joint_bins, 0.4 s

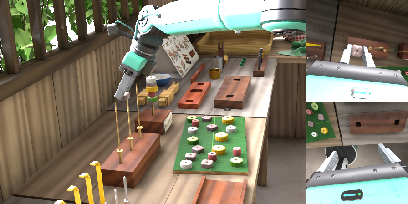R joints 104 72 -85 117 -78 104 -134, 471 -381 310, 0 0 -100, 0 -100 0, 110. L joints 110 38 -115 85 87 -56 -137, 768 239 258, 49 -6 -87, -12 -99 0, 30. Torso joints 594. Camera 476 1330 608, 18 -93 -32, -98 -17 -6

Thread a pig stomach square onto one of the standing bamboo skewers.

128 128 128 128 128 128 128 255 121 121 131 113 130 130 121 64 128
